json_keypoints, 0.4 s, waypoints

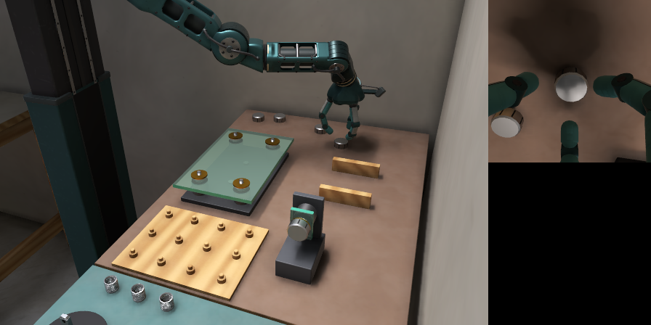R 612 235 51, 0 0 -100, -34 -94 0, 56, tips 0 -41 152, 30 17 152, -29 17 151. Base. Camera 762 -924 619, -32 80 -51, 94 35 -3
{"arm": {"points": [611.5, 235.2, 170.7, 624.6, 271.2, 50.8, 598.7, 199.5, 50.7], "thumb": [0.0, -41.5, 152.2], "index": [29.6, 17.1, 151.7], "middle": [-29.2, 16.8, 151.5]}, "base": [0.0, 0.0, 0.000]}

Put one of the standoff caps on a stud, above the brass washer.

{"arm": {"points": [610.9, 233.4, 161.0, 623.2, 266.8, 41.1, 599.1, 200.4, 40.9], "thumb": [0.0, -34.1, 152.4], "index": [26.9, 15.8, 152.2], "middle": [-27.8, 15.8, 152.0]}}
